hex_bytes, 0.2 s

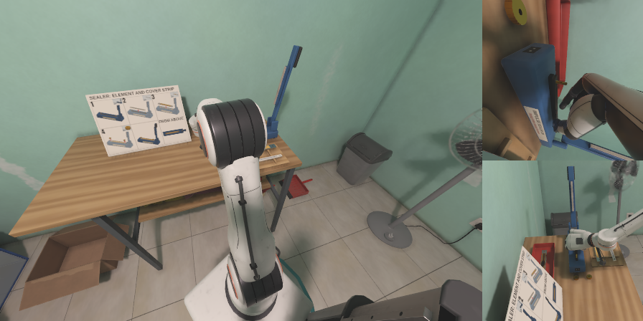R -3 490 769, 80 53 28, -31 -4 95, 15, tips 22 40 176, 22 92 178, 9 61 105, -14 57 93, -31 55 84. Base. Camera 566, 0 68 73, 100 0 0

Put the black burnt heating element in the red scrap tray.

82D7FB81C800800800E3C8027EF8008037FE801800800800800800800800800800800800800
